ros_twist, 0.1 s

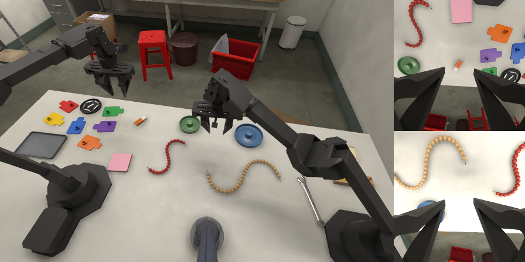R 295 19 168, -1 -6 -100, -3 100 -6, 44. L 350 377 226, -3 1 -100, -2 100 1, 45. Camera -87 14 660, 59 11 -80, 19 -98 0

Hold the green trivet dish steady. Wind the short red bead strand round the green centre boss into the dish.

right_twist: {linear: {x: 0.071, y: 0.039, z: 0.008}, angular: {x: 0.43, y: -0.11, z: 0.50}}
right_gripper: {position: 0.026}
left_twist: {linear: {x: -0.076, y: -0.052, z: -0.024}, angular: {x: -0.11, y: -0.01, z: 0.48}}
left_gripper: {position: 0.030}
